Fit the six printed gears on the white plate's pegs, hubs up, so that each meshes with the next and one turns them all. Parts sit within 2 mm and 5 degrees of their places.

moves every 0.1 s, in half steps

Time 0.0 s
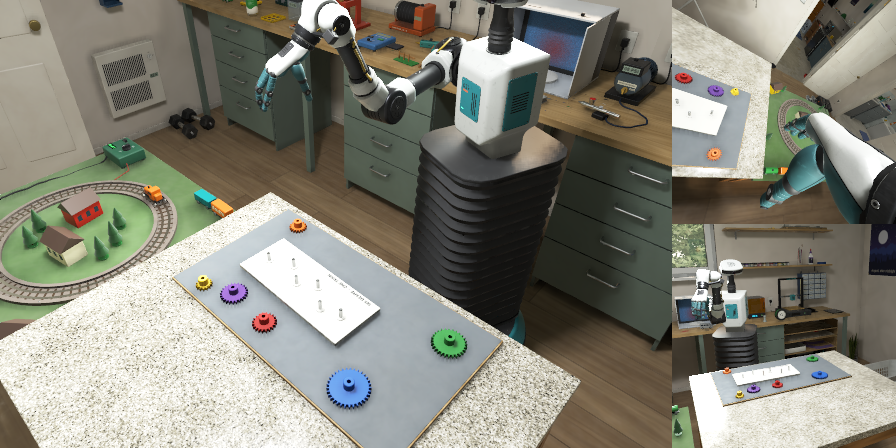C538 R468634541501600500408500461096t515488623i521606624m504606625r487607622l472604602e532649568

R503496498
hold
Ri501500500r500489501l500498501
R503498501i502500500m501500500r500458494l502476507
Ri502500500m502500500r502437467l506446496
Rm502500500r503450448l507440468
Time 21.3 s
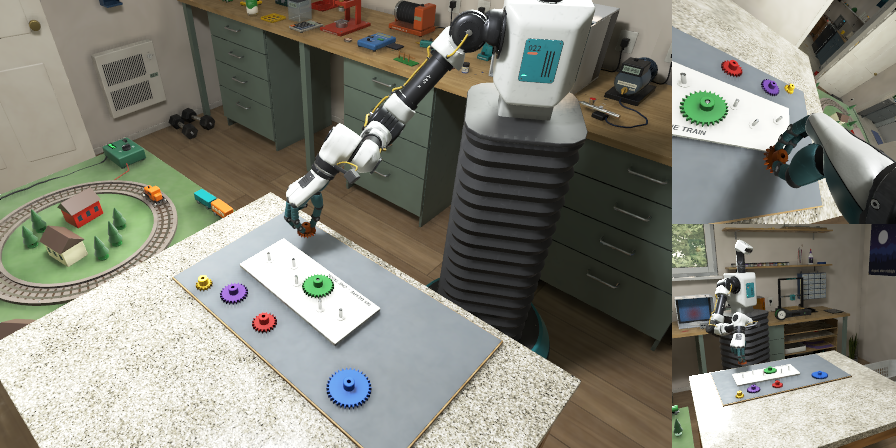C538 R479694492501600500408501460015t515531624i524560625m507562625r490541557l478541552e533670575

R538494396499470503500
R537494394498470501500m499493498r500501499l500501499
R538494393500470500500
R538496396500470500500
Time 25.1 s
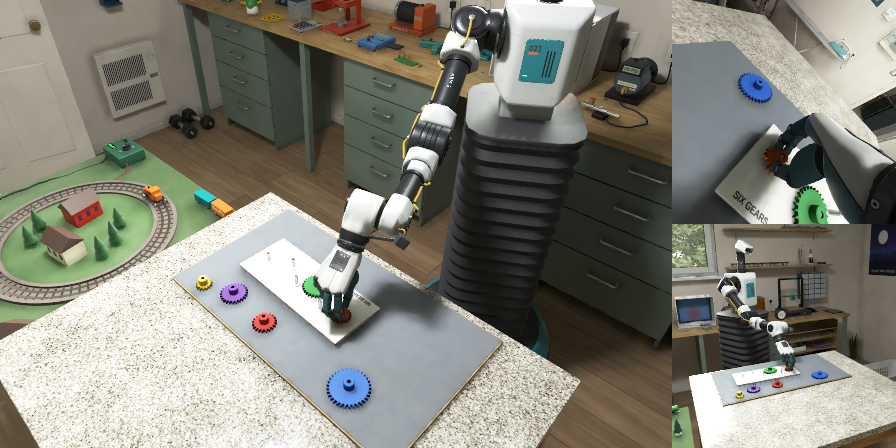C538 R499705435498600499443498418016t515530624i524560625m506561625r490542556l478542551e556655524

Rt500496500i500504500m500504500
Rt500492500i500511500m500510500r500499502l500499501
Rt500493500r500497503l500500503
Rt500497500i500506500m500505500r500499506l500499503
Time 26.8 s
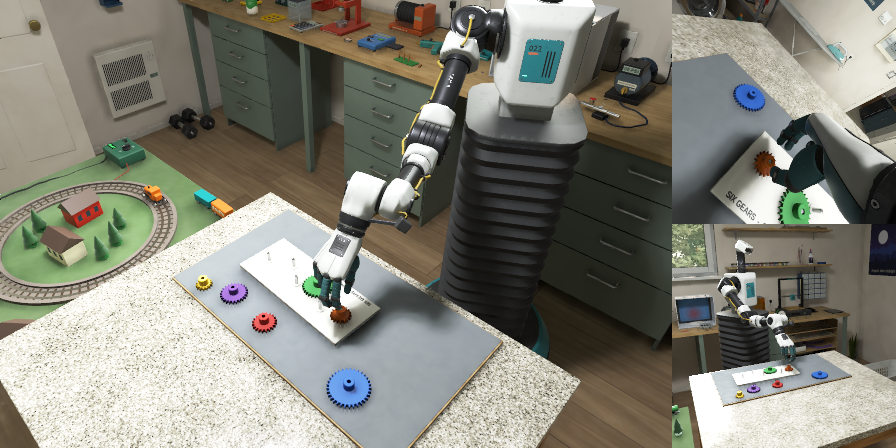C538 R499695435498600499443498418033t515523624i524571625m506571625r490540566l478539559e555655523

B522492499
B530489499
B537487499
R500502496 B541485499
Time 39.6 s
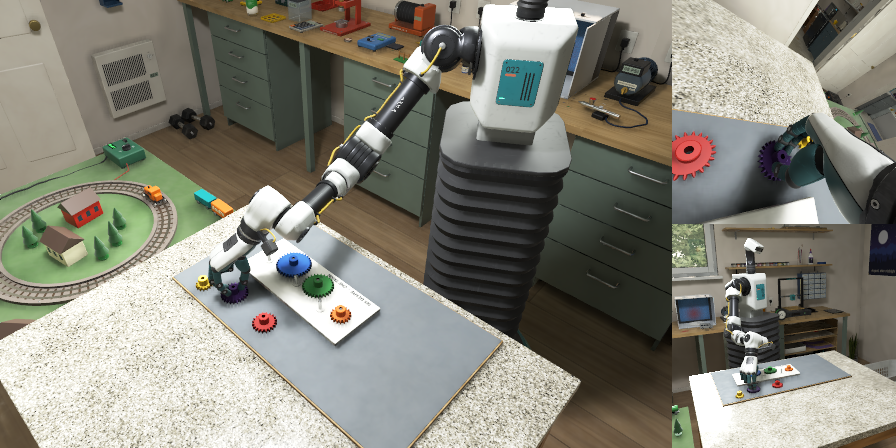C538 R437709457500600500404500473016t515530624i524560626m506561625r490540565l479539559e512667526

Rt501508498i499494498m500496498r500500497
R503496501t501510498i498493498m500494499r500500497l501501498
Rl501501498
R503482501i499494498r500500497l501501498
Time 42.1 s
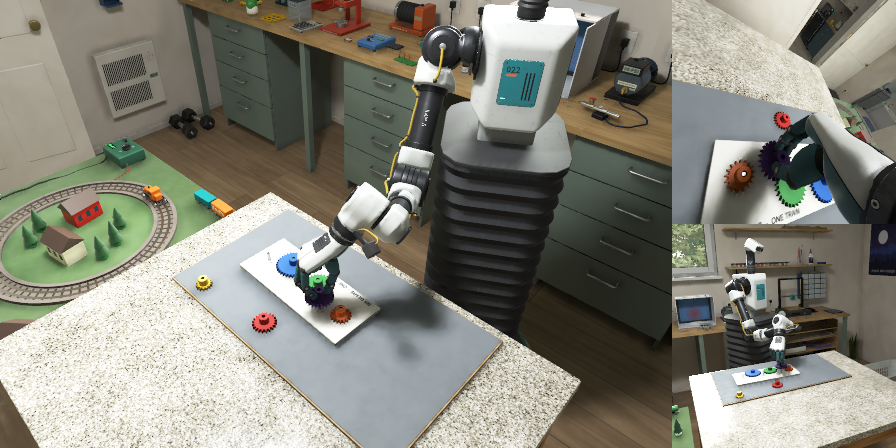C538 R487697441500600500403500477015t515530624i523559625m506560625r490543556l478542551e544679514

R506510499504492502500
R504518500
R503524501
R501524502
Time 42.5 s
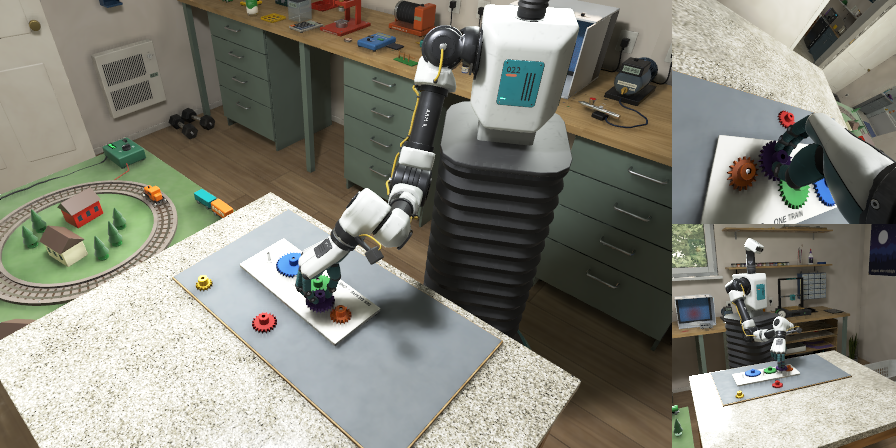C538 R487700441499600502404499473015t515530624i523559625m506560625r490543556l478542551e545680514

R503522501
R503518501
R503512501
hold
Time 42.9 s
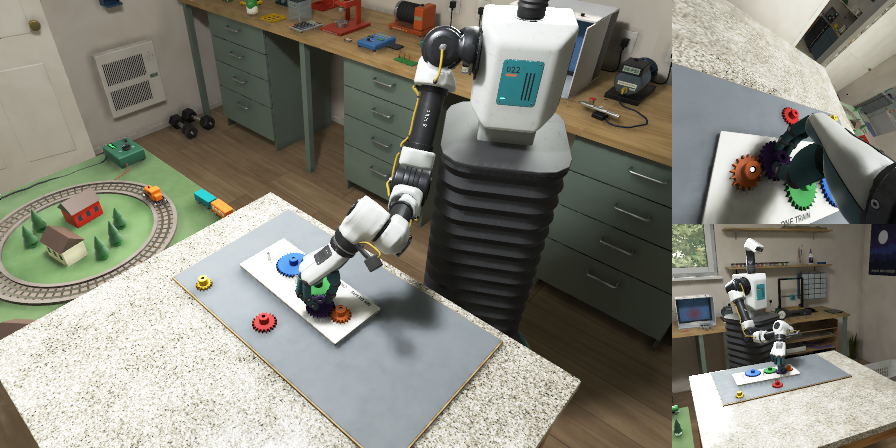C538 R487705441499600502404499473015t515530624i523559625m506560625r490543556l478542551e545680516

hold
hold
Rt500505499i500497499m500498499
R503494501t501500500i500499500m500499500
Rt500498500i500502500m500502500
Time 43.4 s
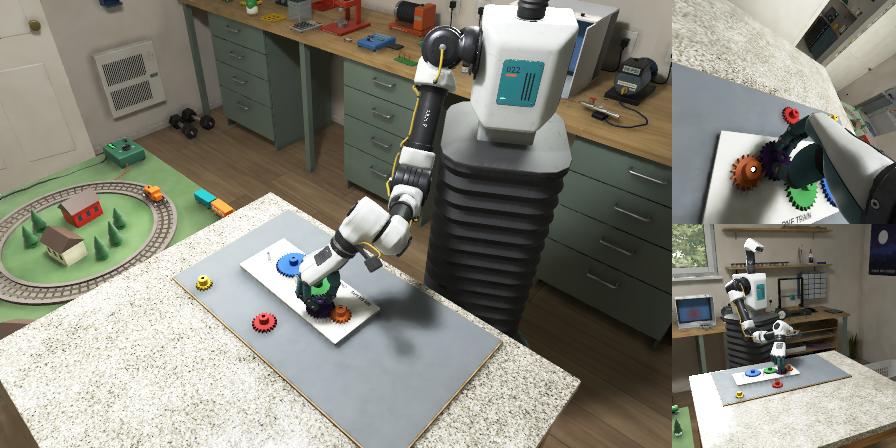C538 R487705441499600502404499473015t514530624i524559625m506561625r490543556l478542551e545680516

Rt500496500i500504500m500504500
Rt500492500i500511500m500509500r500499502l500499501
Rt501494500m500509500r500496504l501497503
Rt501497500m500506500r500499505l500499504
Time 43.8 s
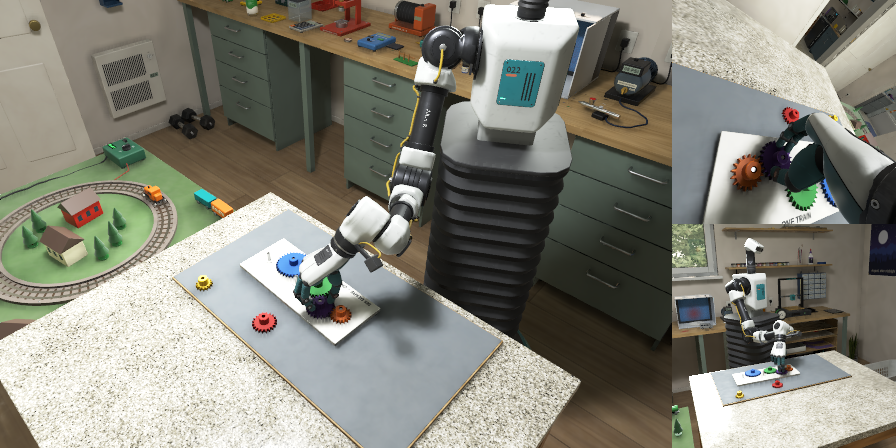C538 R487705440499600502404499473032t515522624i524569625m506569625r490542558l478541552e545680516

Rm500502500r500499503l500499503
R502484503t500501500r500501505l500499505
R504462502
R492448498l501500504
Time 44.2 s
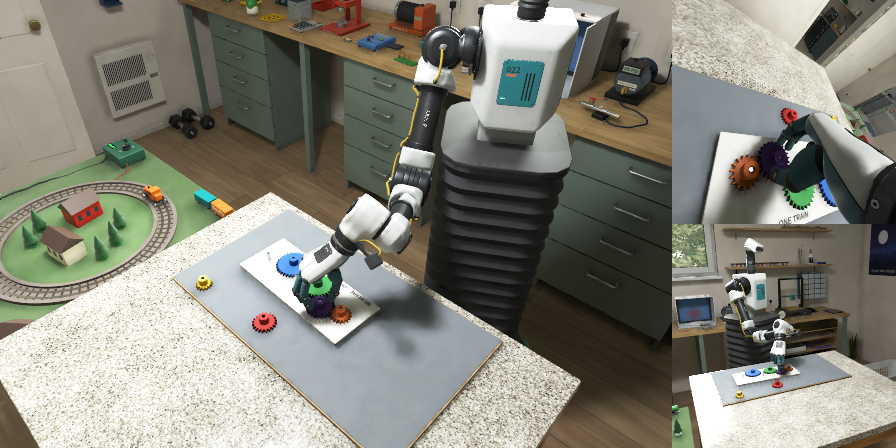C538 R487702441499600502404499473034t515523624i524571625m506571625r490541563l478539558e545680515

R471456494500504500500r500500502
R443470490500508500500
R418482484499510498500r500499501
R402490480497512499500r500499501
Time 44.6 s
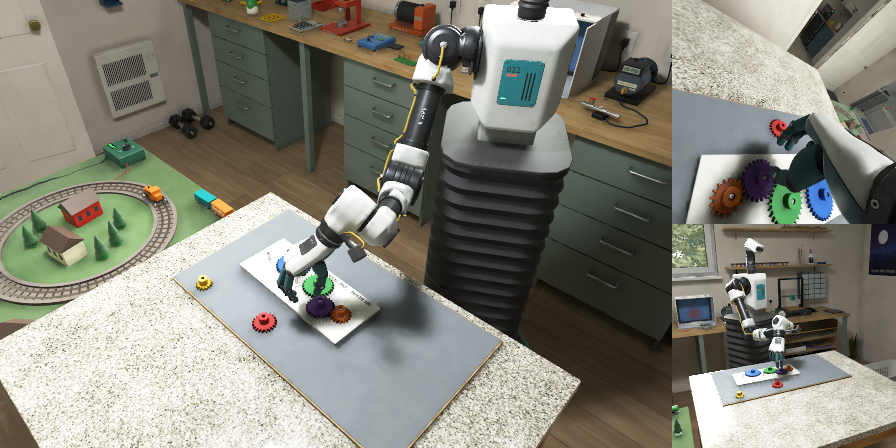C538 R478696439499600502403500477033t515523624i524571625m506571625r490541565l479539560e537675511

R396498479497514499500
R410516482497512499500
R431538486498508501500
R461546493498506501500
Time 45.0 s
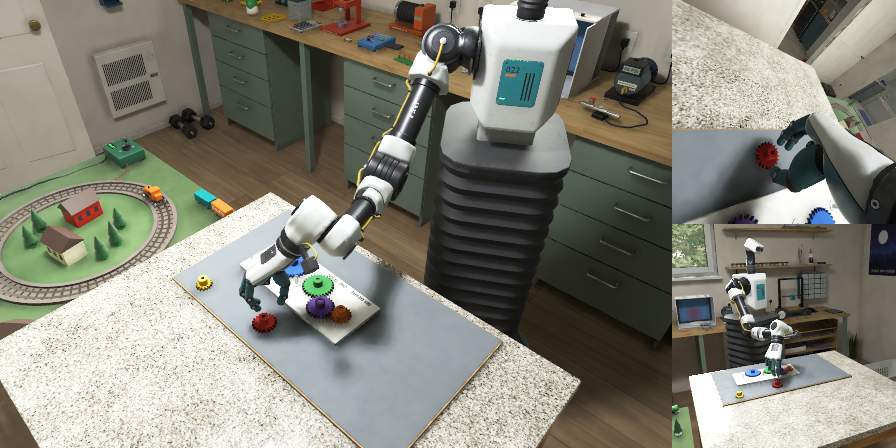C538 R459700435500600501401500485033t515523624i524571625m506571625r490540566l479539560e527666505

R485528498
hold
hold
hold
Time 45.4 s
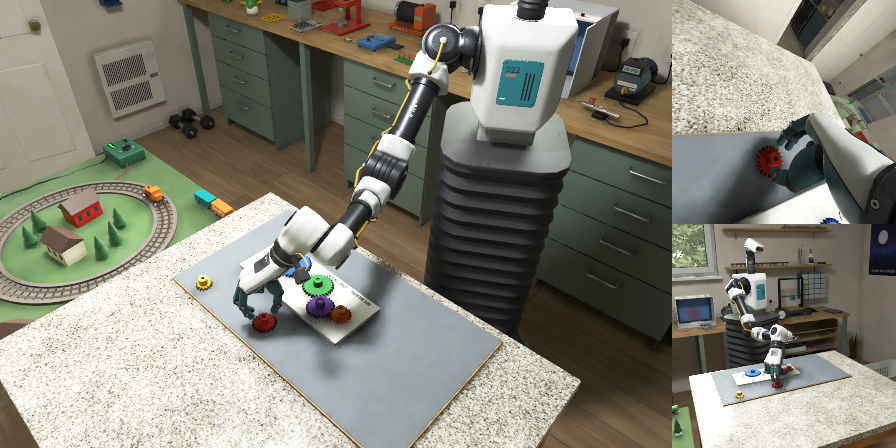C538 R457703434500600500401500487033t515523624i524571625m506571625r490540566l479539560e527665504

R504512500t500505500i500495500m500495500
R504524500
R504528500t500505500i500495500m500495500
R503516501t500504500i500494500m500495500
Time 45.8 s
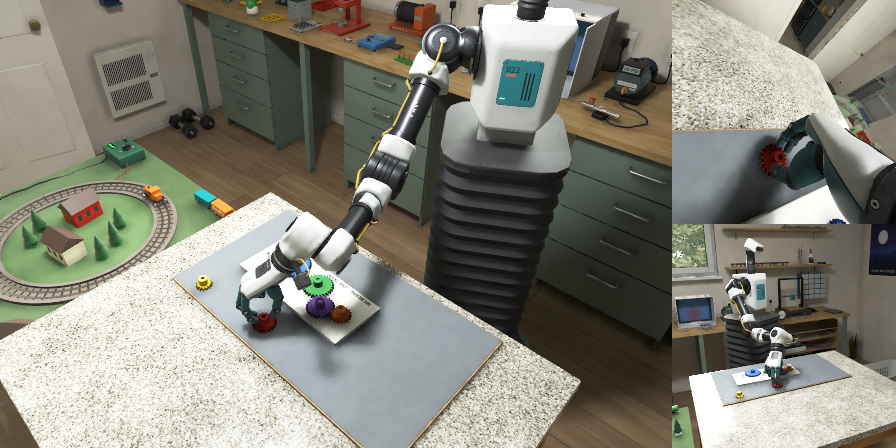C538 R457708434500600500401500486024t515527624i524566626m506566625r490540566l479539560e527665504

R503506501t500504500i500495500m500495500
Rt500504500i500494500m500495500
Rt500499500i500494500m500498500
Rt500501499i500499499
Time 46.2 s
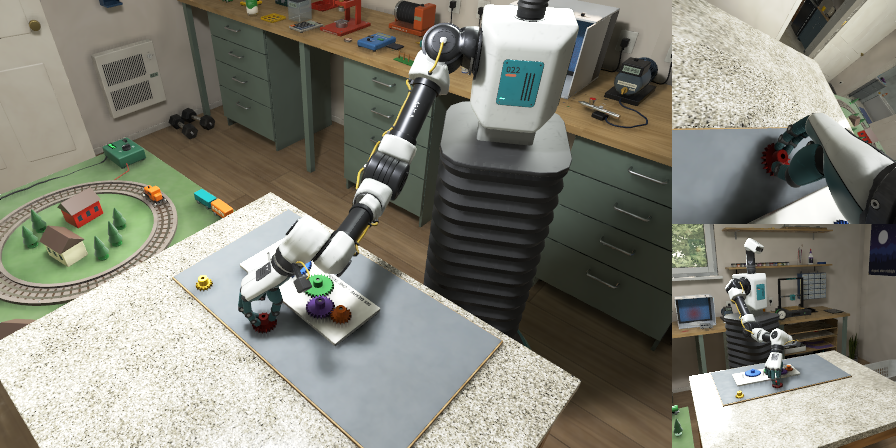C538 R457709434500600500401500486017t515530625i524560626m506562626r490540566l479539560e528665504

Rt500508498i499497499m500497499r500500499l500500499
Rt501514496i499496498m500495498r500500497l500500497
Rt501512497i499496499m500496498
R504482502i499495498m500495498r500500497l501500497
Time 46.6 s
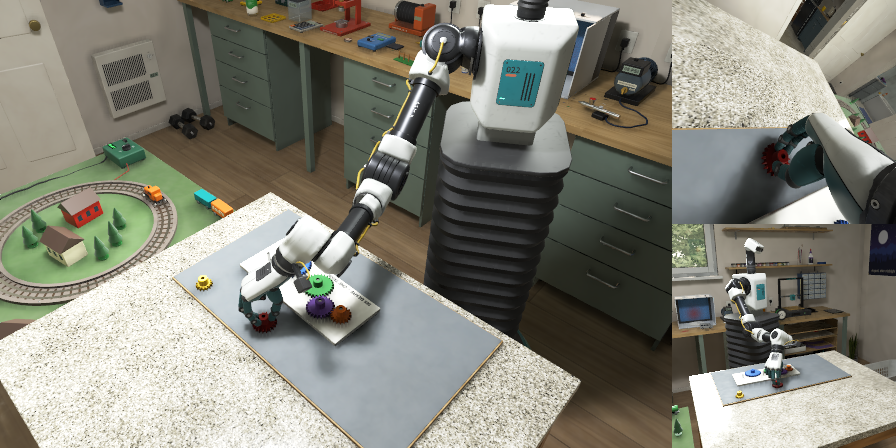C538 R457709434500600500401500486015t515531624i524560626m506562625r490540564l479539557e528665504

R504458502r500500497l501501498
R502438511i499494498r500500497l501501498
R500434528t501511497r500500497l500500498
R499444557500502500500r500500497l500500498
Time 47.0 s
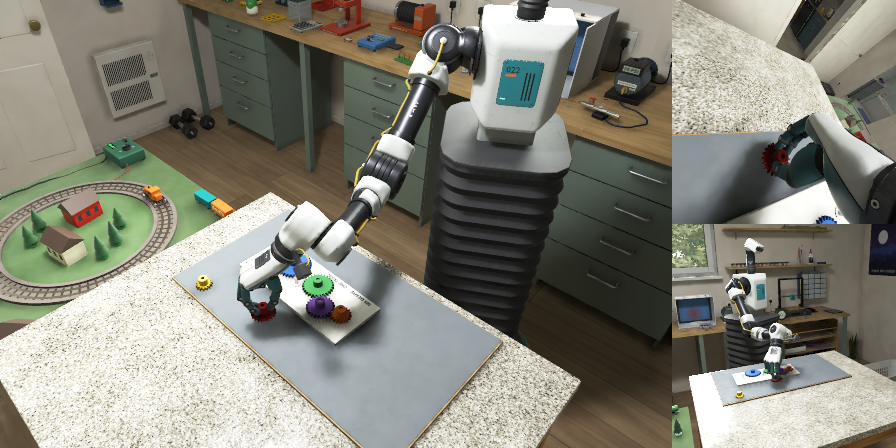C538 R457700436500600500401500486015t515531624i524560625m506562625r490540560l479540554e526666506

R498458585500506500500t501512496m500494497l500500498
R499474603500506500500t501514496i499493498m500493497r500501498l500501498
R499486610502506499500
R499494608502506499500r499501499l500501499
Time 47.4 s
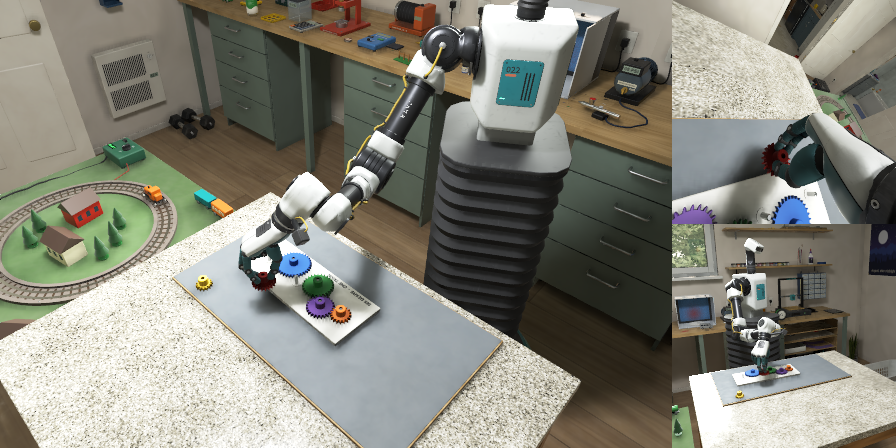C538 R456694454499600499401499490014t515532624i524560625m506561625r491541557l479541552e520672523

R499498603502506499500i498493498r499501499l500501499
R499502596502506499500
R497502593502506499500
R500504577r500501499
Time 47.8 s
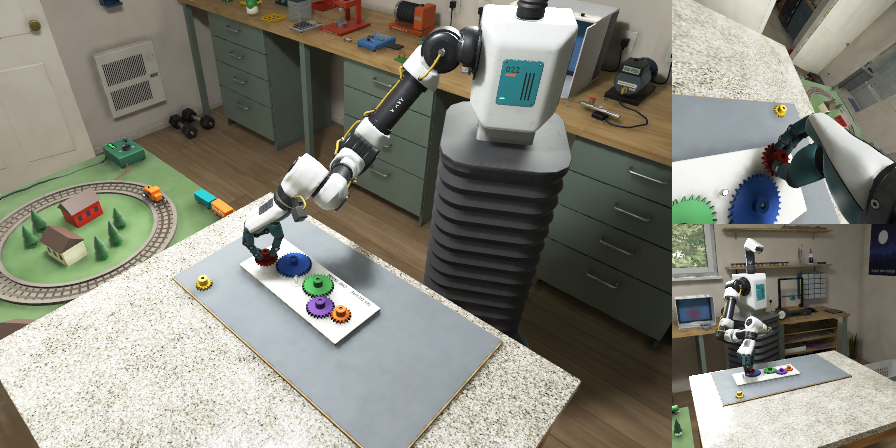C538 R456695471499600500400499494014t515532624i524560626m506561625r490542557l478542551e511671546

R501506560
R503506536500502500500
R502502515
hold
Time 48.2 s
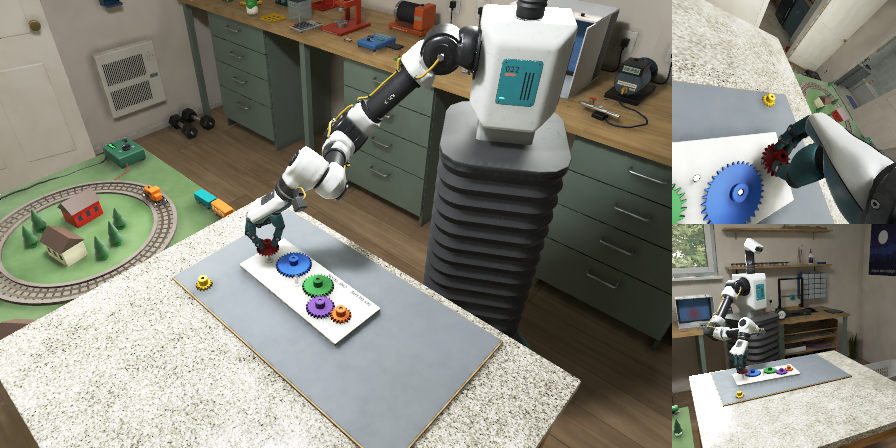C538 R455696482499600500400499495014t515532624i524560626m506561625r490542556l478542551e506667558

hold
hold
hold
R500498500
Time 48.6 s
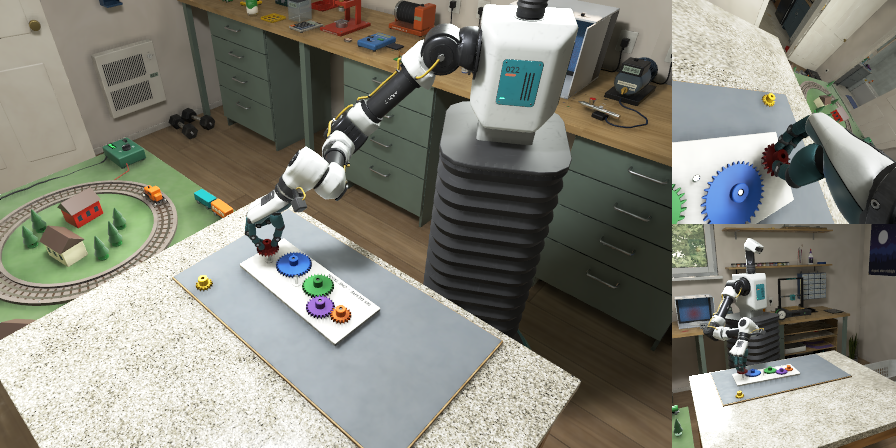C538 R455697482500600500400500496014t515532624i524560626m506561625r490542556l478542551e506667558

hold
hold
hold
R503502498498502501500
R505506497497504502500
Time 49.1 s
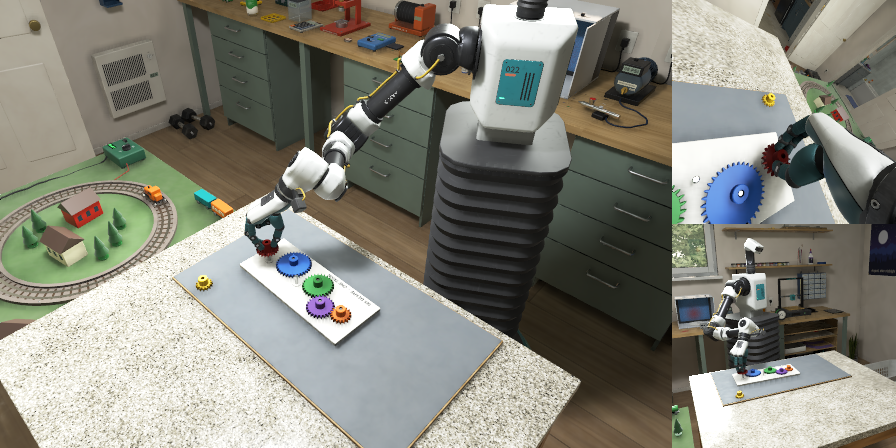C538 R455697481499600500400499496014t515532624i524560626m506561625r490542556l478542551e506667558

R505514497497504502500
R503520498
R502526499
R503526501
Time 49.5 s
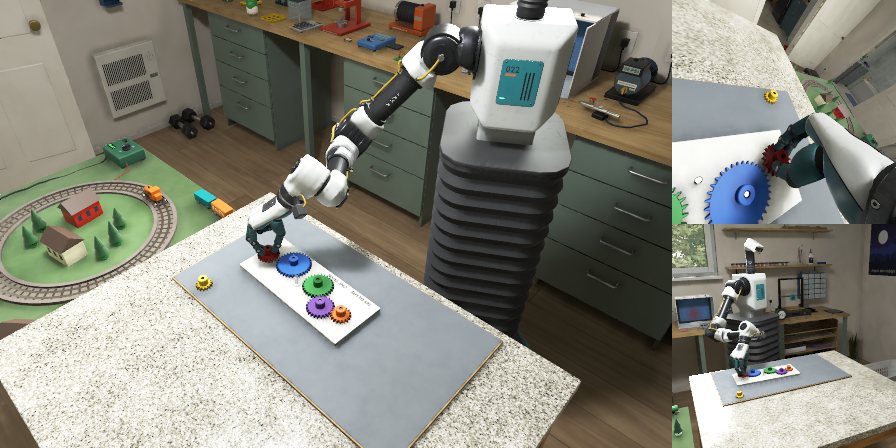C538 R455702481499600498400499498014t515532624i524560626m506561625r490542556l478542551e509669557

R503522498
R502516499
R502506499
hold
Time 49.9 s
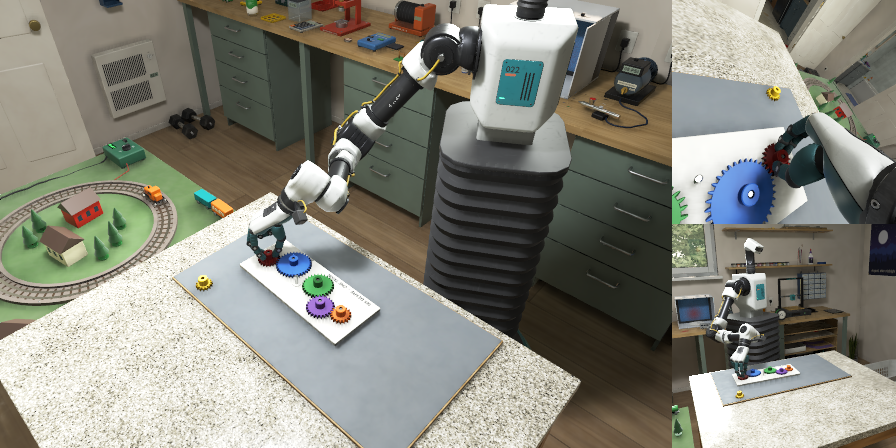C538 R456705481498600498400498498014t515532624i524560626m506562625r490543556l478542551e511671557

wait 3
R503498498t503514496r500501500
hold
hold
Rt502510497i499495498m500495498
R503496498t500503499i500498499m500498499
Rt500499500i500501500m500501500
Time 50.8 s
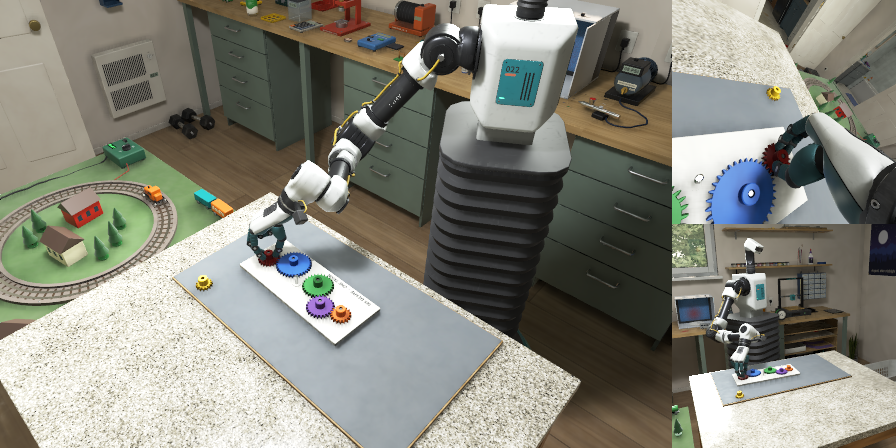C538 R456705481499600498400499498016t515531624i524561625m506562625r490543556l478542551e511671557

Rt500497500i500503500m500503500
Rt500495500i500505500m500505500
Rt500491500i500511500m500509500r500498503l501498502
Rt500494500i500508500m500507500r500499503l501497503
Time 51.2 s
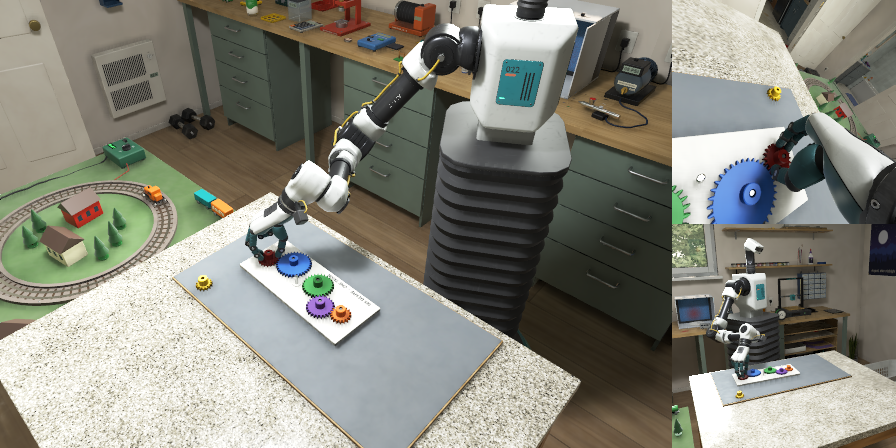C538 R456705481499600498400499498031t515524624i524569626m506570625r490542558l479540552e511671557

Rm500503500r500498506l500498505
hold
R500484500l500500502
R502462499r500500502l501500502
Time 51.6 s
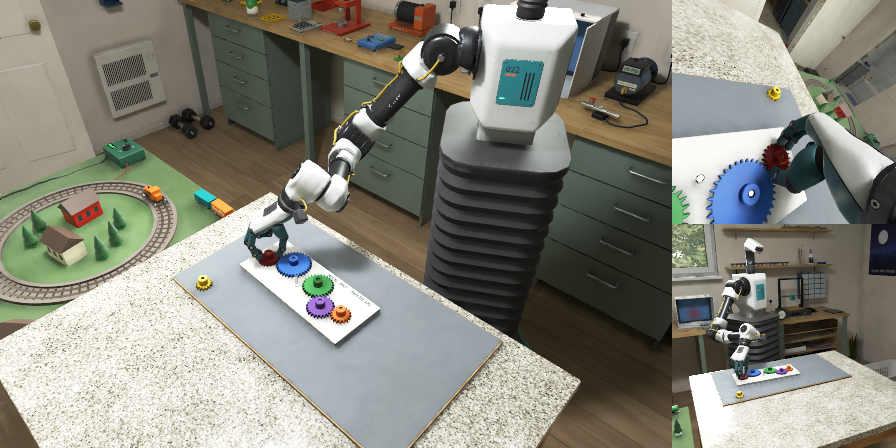C538 R456703481499600498400498498034t515522624i524571625m506571625r490541563l478539556e511671557

R492450495500498500500r500500502
R476458487500494500500r500500502l500500502
R452474478500486500500r500500502l500500502
R427482467500480500500
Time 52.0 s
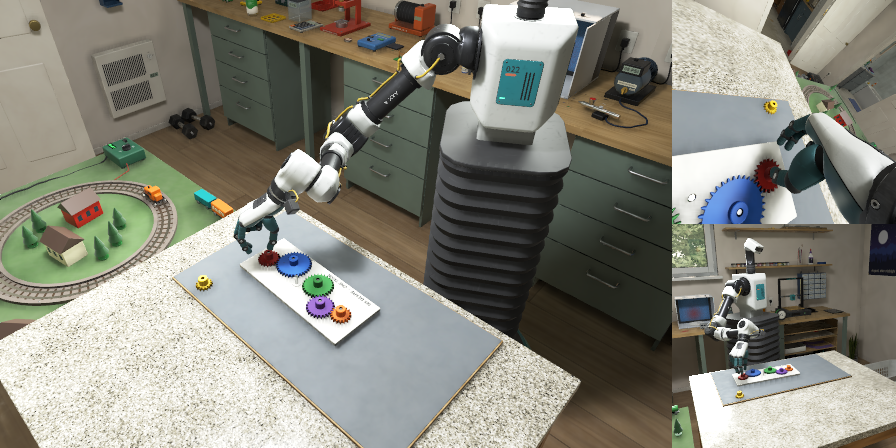C538 R449697478499600498400499491034t515522624i524571625m506571625r490541565l479539559e506667555

R414488461502478499500
R412492459502478499500
R420496460501478502500
R426498465499480503500
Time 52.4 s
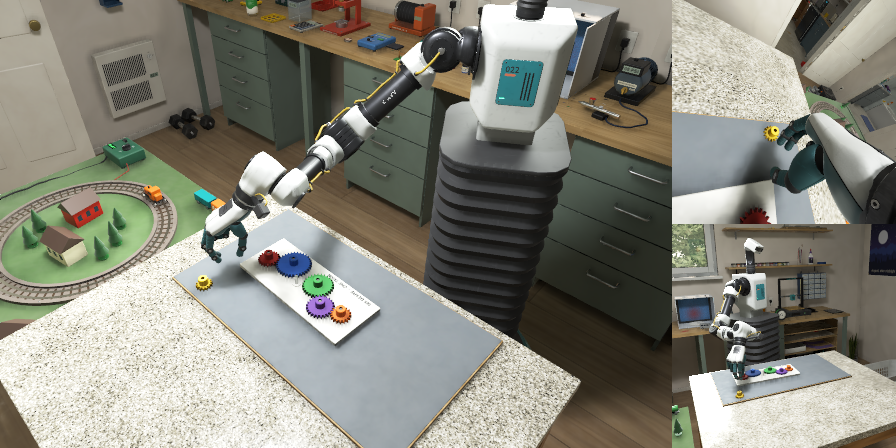C538 R432696470500600499403500477034t515522624i524571625m506571625r490541566l479539559e502663544

R432500469501482502500
R439502472500484500500
R451516476500486500500
R461540482499490503500
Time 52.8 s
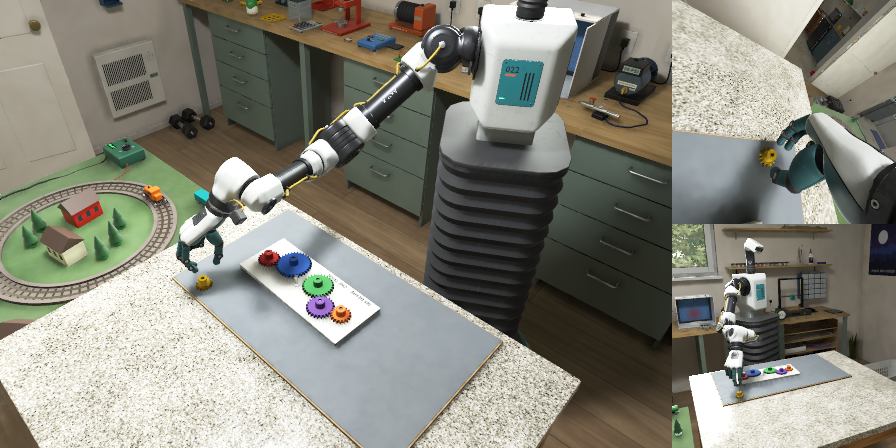C538 R421697465501600500405501468034t515522624i524571625m506571625r490541566l479539559e501658531

R478546490499492503500
R492528495
hold
R505498501
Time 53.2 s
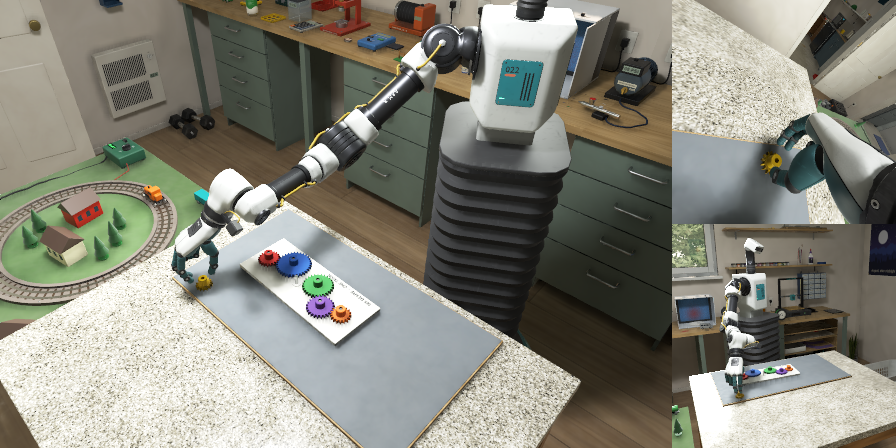C538 R418704464500600500407500464034t515522624i524571625m506571625r490541566l479539559e503657526

hold
hold
hold
R504494502
R503494505
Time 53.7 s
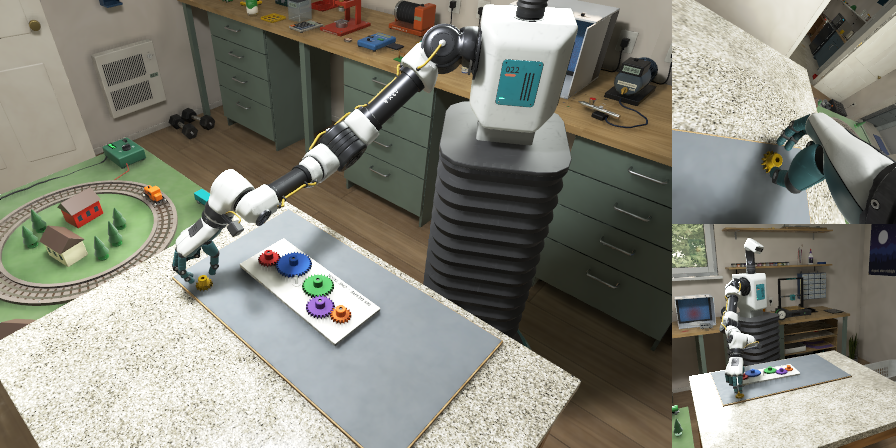C538 R418704464500600500407500464034t515522624i524571625m506571625r490541566l479539559e503657526

hold
hold
hold
R504508502t500504500i500495500m500495500
R504522502
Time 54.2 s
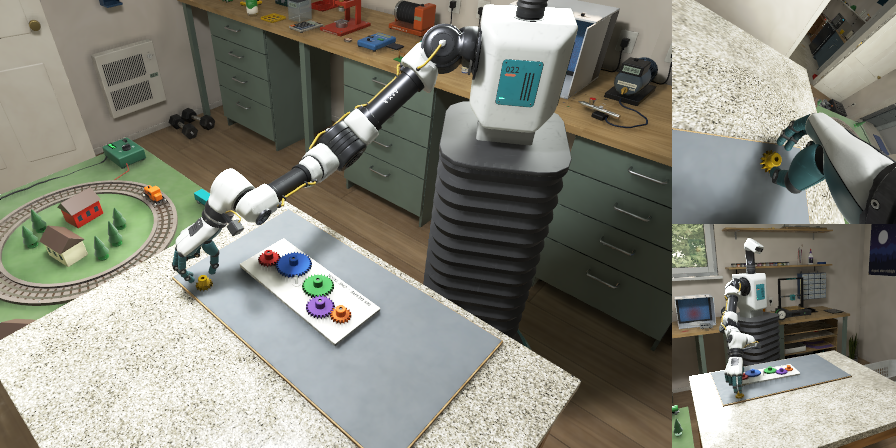C538 R418704464500600499407500464034t515522624i524571625m506571625r490541566l479539559e503658526

R504526502502500499500t500504500i500495500m500495500
R504516502t500503500i500494500m500495500
R503504501t500503500i500495500m500495500
Rt500503500i500494500m500495500
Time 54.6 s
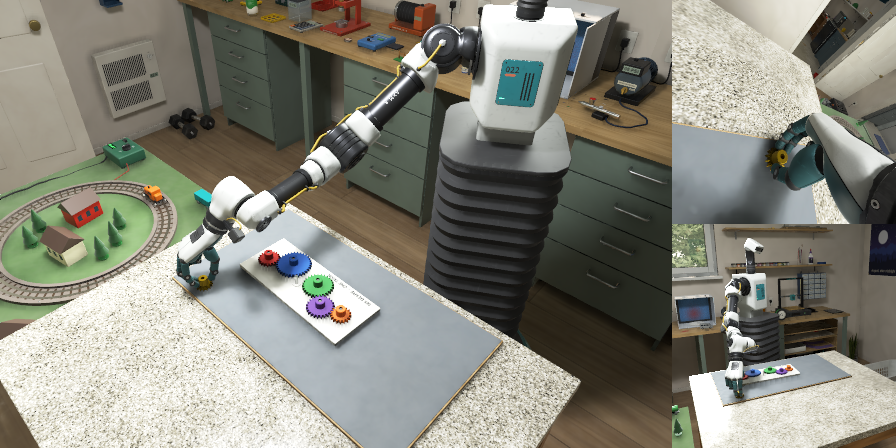C538 R418709464501600500407501464020t515528624i524563626m506563625r490541566l479539559e504658525

R504496502t500503500i500494500m500495500
Rt500499500i500494500m500499500
Rt500502499i499498499m500499499
Rt501508498i499497498m500497498r500500499l500500499
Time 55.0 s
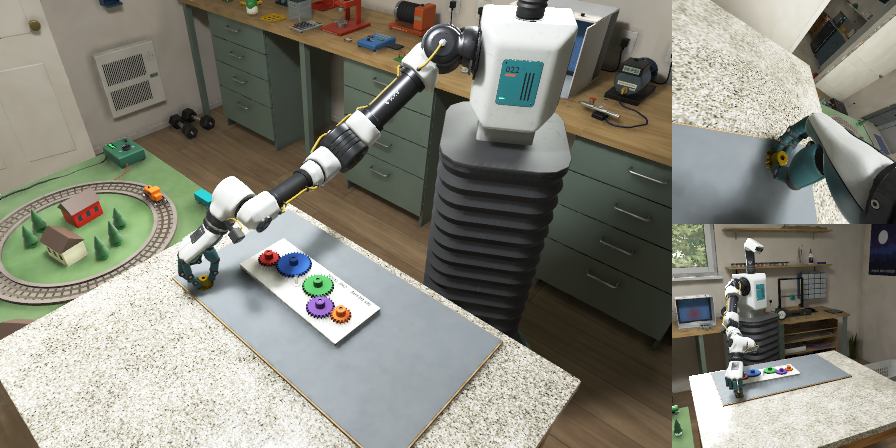C538 R418709464500600500407500464017t515527624i524558626m506561626r490541566l479539559e504658525

Rt501512497i499497498m500495498r500500497l501500497
R504480502
R504456502i499496499r500500497l501501497
R510436501t500509498i499495499r500500497l501501497
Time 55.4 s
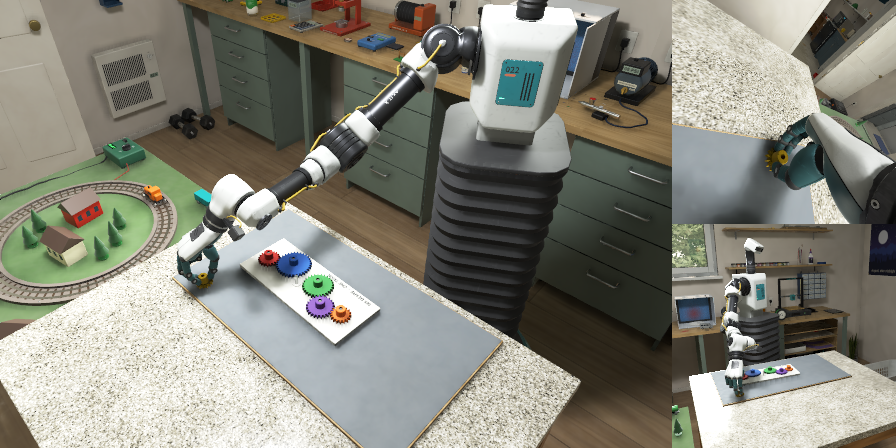C538 R418706464500600500407500464015t515530624i524559625m506560625r490541563l479539556e503658526

R526434501500496500500
R548444499500492500500r500500497l500500498
R571460497500486500500t501511498i499494498m500494498l500500498
R595476494500482500500t501513497r500501497l500500498
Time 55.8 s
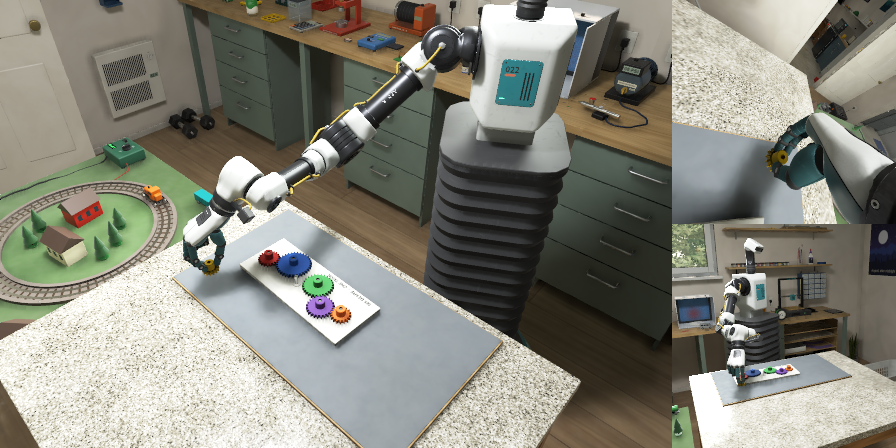C538 R426696464500600500408500460015t515530624i524559626m506560625r490541559l479540553e502660534

R609486495500478500500i498493497m499493497l500501498
R618492494500476500500t501513496
R624496493499474498500r499501499
R628500491499474498500i499494498r499501499l500501499
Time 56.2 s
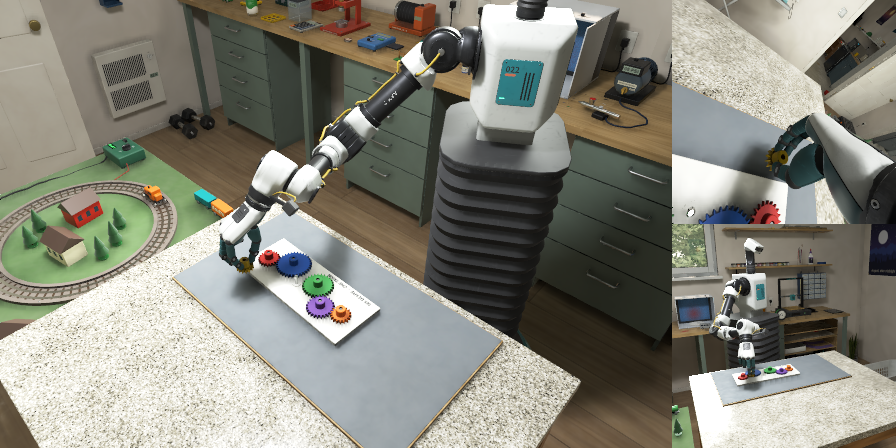C538 R444694463499600500414499448014t515530624i523558625m506560625r490541557l479541552e504665546

R629504493501474497500
R615508494502478499500
R596512493502480499500
R564510494500488500500
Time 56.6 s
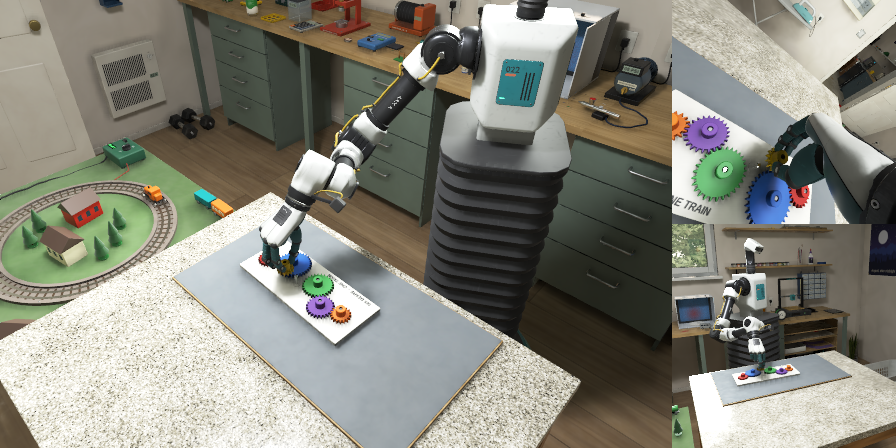C538 R469696461499600500425499434014t515530624i524559625m505560625r490542556l478542551e512672551

R533506497499494498500
hold
hold
hold
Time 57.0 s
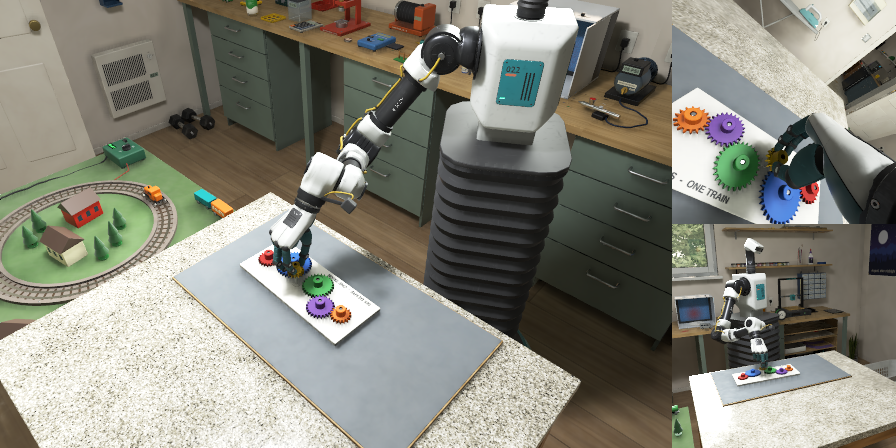C538 R473697461499600500426499432014t515530624i524559625m505560625r490542556l478542551e514674551

hold
hold
R503496498
hold
hold
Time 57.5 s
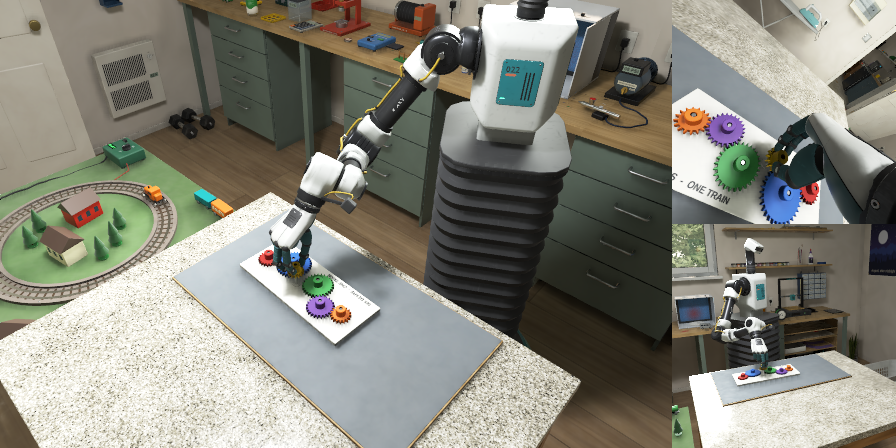C538 R473697461500600500426500432014t515530624i524559625m505560625r490542556l478542551e514674551

hold
R502502499500494500500
R502508499503490501500
R502516499
R503520498
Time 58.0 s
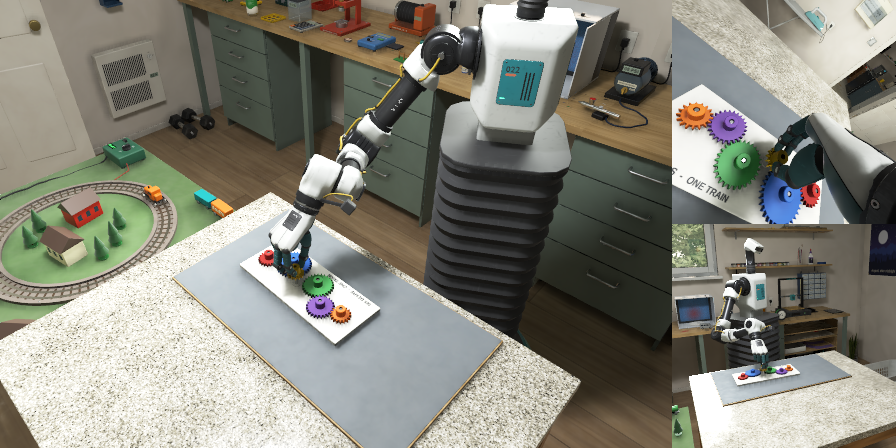C538 R473699461499600501429500429014t515530624i524559625m505560625r490542556l478542551e514674551

R503524501
R503526501
R502522499
R502516499
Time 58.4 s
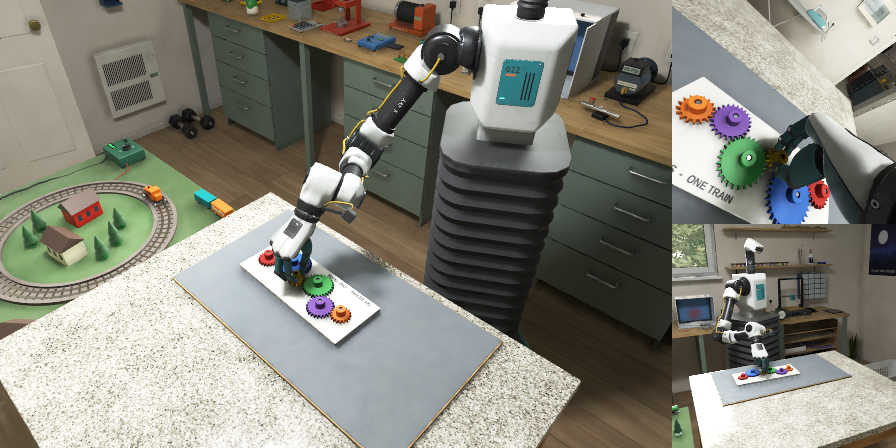C538 R473704461500600501429500429014t515530624i524559625m505560625r490542556l478542551e517676551

R502506499
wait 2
Rt500507498i499497499m500497499
R503496501t500499500i500499500m500499500
Rt500498500i500502500m500502500
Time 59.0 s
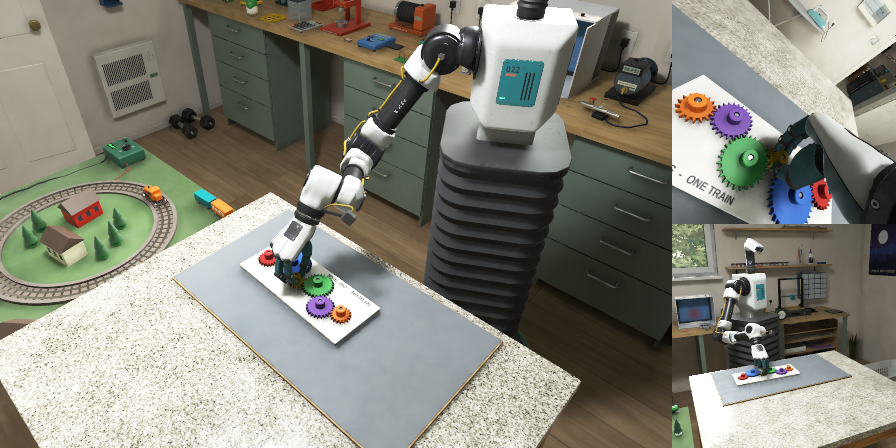C538 R473705461499600501429500429016t515529624i524559625m505560625r490542556l478542551e517676551

Rt500496500i500504500m500504500
Rt500492500i500512500m500511500r500499502l500499501
Rt500493500r500499504l501497503
Rt500498500i500507500m501506500l500498505
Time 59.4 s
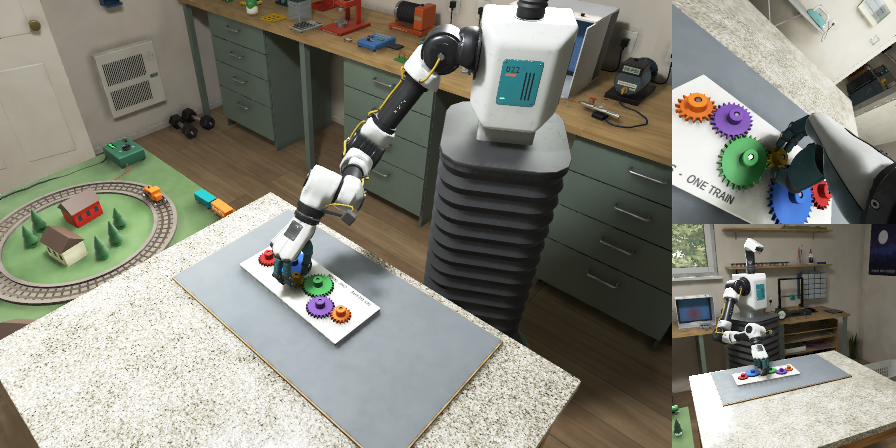C538 R473705461499600501429500429033t515522624i524569626m505570625r490541558l478540552e517676551

Rr500499506
R502484499l500500502
R502462499r500499505l501500502
R507436503r500500502
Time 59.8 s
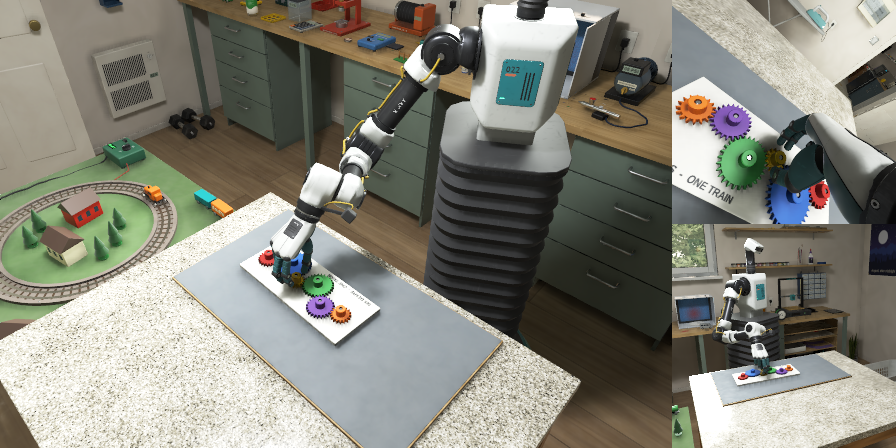C538 R473704461499600501429500429033t515523624i524571625m506571625r490540564l478539556e516675551

R517418509r500500502l501500502
R531408516l500500502
R542406524
R546420526
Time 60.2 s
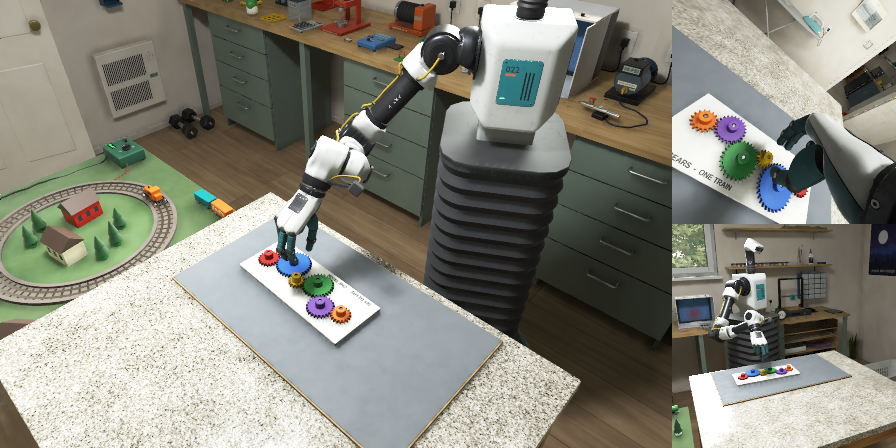C538 R478686464499600501429500429033t515523624i524571625m506571625r490540566l478539559e509670553

R542440524
R533464515l501500501
R519482508
hold
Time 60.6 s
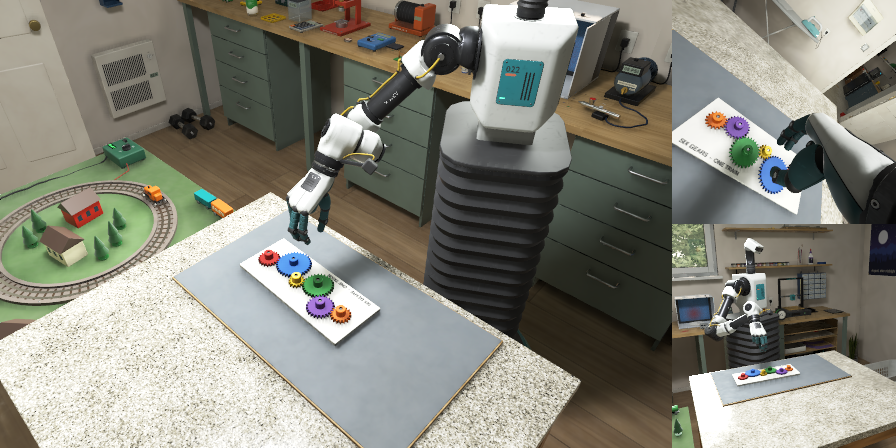C538 R484678467499600501429500429033t515523624i524571625m506571625r490540566l479539559e506667555

hold
hold
R502496499
hold
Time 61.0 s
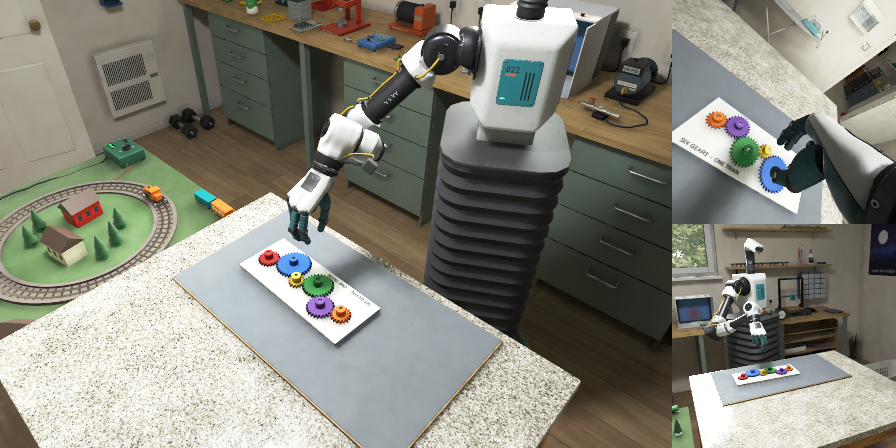C538 R484678467499600501429500429033t515523624i524571625m506571625r490540566l479539560e506667556

hold
hold
hold
hold
